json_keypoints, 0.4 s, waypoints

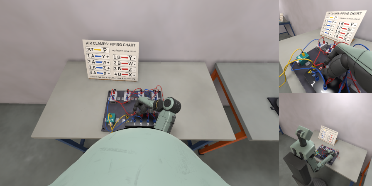R 443 25 89, -25 52 -82, 92 40 -3, 1, tips 14 40 149, 22 66 151, 8 54 76, -13 52 67. Base. Head 0 56. Camera 101 0 811, 56 0 -83, 0 -100 0
{"arm": {"points": [472.7, -37.2, 186.8, 432.9, 21.0, 89.2, 452.2, 29.4, 88.6], "thumb": [14.0, 40.1, 149.3], "index": [22.0, 66.0, 151.2], "middle": [8.5, 54.4, 75.8], "ring": [-13.4, 51.7, 66.7]}, "base": [0.0, 0.0, 0.000], "head": [0.001, 0.977]}

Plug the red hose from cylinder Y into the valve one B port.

{"arm": {"points": [478.3, -33.6, 183.2, 433.5, 22.0, 86.2, 451.8, 29.7, 84.2], "thumb": [20.5, 54.4, 145.5], "index": [23.8, 53.6, 147.2], "middle": [8.5, 53.8, 75.8], "ring": [-13.4, 51.2, 67.5]}, "base": [0.4, 0.0, 0.000], "head": [-0.002, 0.977]}
